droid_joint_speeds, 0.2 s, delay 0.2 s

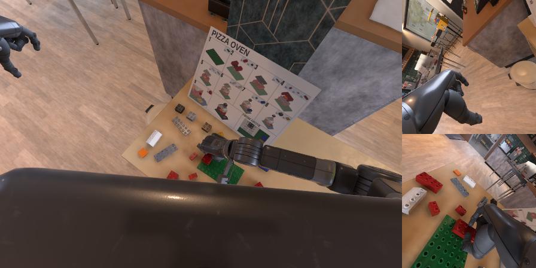R joints 26 36 -79 116 19 -49 21, 255 -9 28, 2 2 -100, 49 87 2, 9, tips 17 30 107, 18 62 108, 6 45 64, -10 43 58, -21 41 52. L joints -4 63 32 119 59 -87 -3, 379 490 343, 7 25 -96, -99 15 -3, 53, tips 15 2 124, 15 -88 123, 6 -44 75, -10 -40 67, -21 -39 60. Torso joints 344. Base. Head 5 66. Camera 54 7 692, 39 3 -92, 9 -100 0

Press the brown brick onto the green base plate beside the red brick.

[0.53, 0.62, -0.22, 0.37, 0.97, 0.34, -0.81, 0.85, 0.000, 0.000, 0.000, -0.002, 0.007, 0.000, 0.000, -0.003, 0.027, 0.000, -0.005, 0.016, -0.002, -0.012, 0.020, 0.39, 0.04, -1.23, 0.25, -0.69, 0.72, -0.52, 0.71, 0.001, -0.037, -0.043, 0.001, 0.017, 0.001, 0.000, 0.000, 0.000, 0.000, 0.000, 0.000, 0.000, 0.000, 0.000, 0.000, 0.000, 0.000, 0.00, 0.00, 0.00]
